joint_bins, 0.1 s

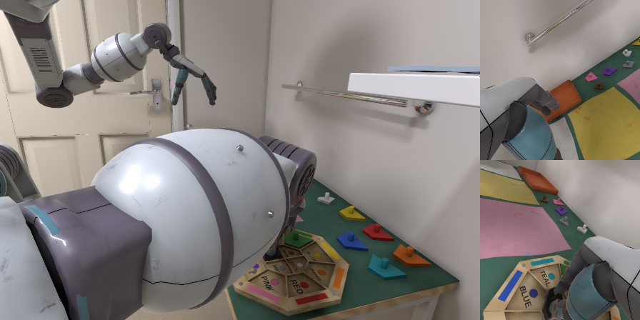R joints 21 49 -38 109 55 -48 -6, 524 -185 782, -5 10 -99, 74 67 3, 0, tips 21 42 153, 24 70 155, 9 55 79. L joints -10 45 23 137 44 -83 19, 435 415 1015, 0 0 -100, -100 0 0, 119, tips 21 14 152, 30 -130 154, 6 -130 154. Torso joints 558. Base. Camera 302 -633 1128, 28 91 -31, 96 -29 3

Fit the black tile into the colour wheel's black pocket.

128 128 128 128 129 128 127 0 128 128 128 128 128 128 128 128 128 128 128 128 128 128 128 128 255 128 128 128 128 128 128 128 128 128 128 128 128 128
